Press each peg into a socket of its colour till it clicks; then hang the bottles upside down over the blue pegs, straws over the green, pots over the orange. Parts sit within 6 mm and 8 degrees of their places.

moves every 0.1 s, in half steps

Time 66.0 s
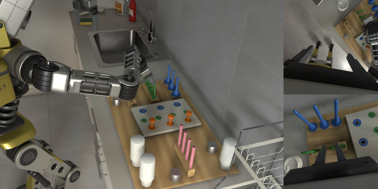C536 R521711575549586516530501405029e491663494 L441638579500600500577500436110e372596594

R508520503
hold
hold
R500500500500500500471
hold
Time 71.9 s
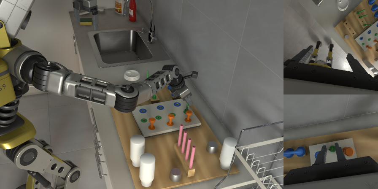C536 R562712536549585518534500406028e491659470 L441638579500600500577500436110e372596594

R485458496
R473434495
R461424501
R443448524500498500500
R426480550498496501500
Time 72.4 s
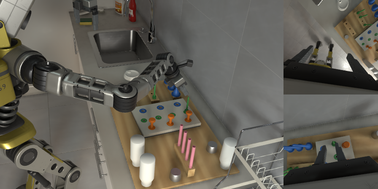C536 R553697537549585518535500406028e490654465 L441638579500600500577500436110e372596594

R417498563499494503500
R415502564501494502500
R415502564500494500500e506502532
R417502563500494500500e507498539
R418502562500494500500e505506540
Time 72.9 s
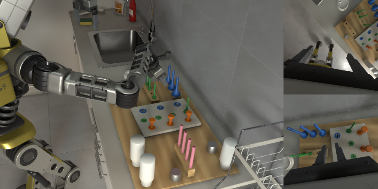C536 R531697555548586521540500408028e492655473 L441638579500600500577500436110e372596594

R425506557500494500500e504510547
R450520539
R477530517501496502500
R493526503
hold
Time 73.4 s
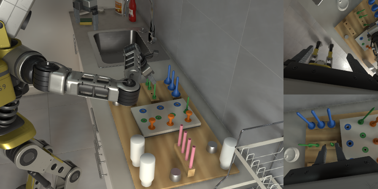C536 R520701563546586523543500410028e492658479 L441638579500600500577500436110e372597594

hold
hold
R508514503
R513528505
R517540508
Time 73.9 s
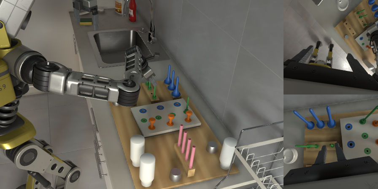C536 R521705564546586523543500410028e492659479 L441638579500600500577500436110e372597594

R518542510
R517540508
R514532507499500498500
R508520503
hold
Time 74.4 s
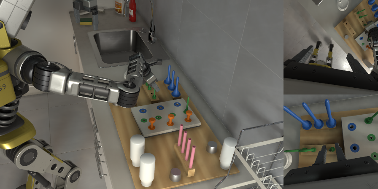C536 R525714566547586522543500410028e491663482 L441638579500600500577500436110e372597594

hold
R500498500500500500472
hold
hold
R500500500
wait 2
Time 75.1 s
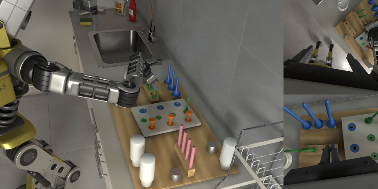C536 R525714566547586522543500410007e491663482 L441638579500600500577500436110e372597594

R500480500
R503460497
R511450482500502500500
R523452463500504500500
R538468439500504500500
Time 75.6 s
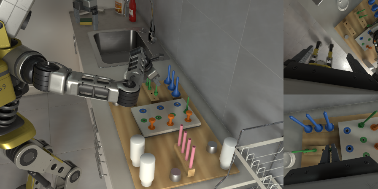C536 R527704562547586522542500409007e492659478 L441638579500600500577500436110e372597594

R550488417500506500500
R555498409500508500500
R556500410500508500500
R552504417500506500500
R546510424500506500500
